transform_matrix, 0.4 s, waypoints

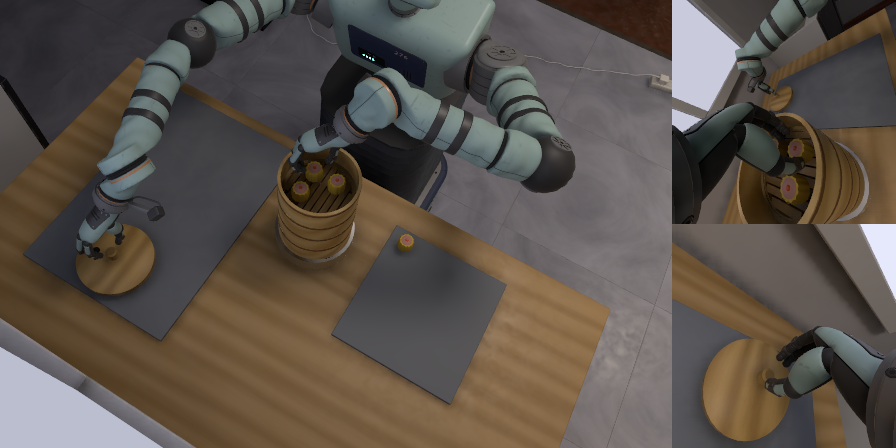R 800 -244 889, 0 1 -100, 93 -37 0, 28, tips 12 19 104, 18 60 106, 4 59 105. L 508 29 1029, 0 0 -100, -68 73 0, 37, tips 13 -15 104, 17 -65 105, 3 -64 105. Base. Camera 1006 289 1916, -41 -17 -89, -50 86 7
right matrix: 0.373 0.928 0.000 0.800 0.928 -0.373 0.008 -0.244 0.007 -0.003 -1.000 0.889; gripper: 0.028; thumb: 0.012 0.019 0.104; index: 0.018 0.060 0.106; middle: 0.004 0.059 0.105
left matrix: -0.732 -0.681 -0.003 0.508 -0.681 0.732 -0.004 0.029 0.005 -0.001 -1.000 1.029; gripper: 0.037; thumb: 0.013 -0.015 0.104; index: 0.017 -0.065 0.105; middle: 0.003 -0.064 0.105
base: 0.000 0.000 0.000

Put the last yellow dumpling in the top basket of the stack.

right matrix: 0.373 0.928 0.000 0.801 0.928 -0.373 0.008 -0.244 0.007 -0.003 -1.000 0.889; middle: 0.004 0.060 0.105
left matrix: -0.715 -0.699 -0.001 0.495 -0.699 0.715 0.002 0.081 -0.001 0.002 -1.000 1.066; gripper: 0.038; thumb: 0.012 -0.015 0.104; index: 0.017 -0.064 0.105; middle: 0.003 -0.065 0.105
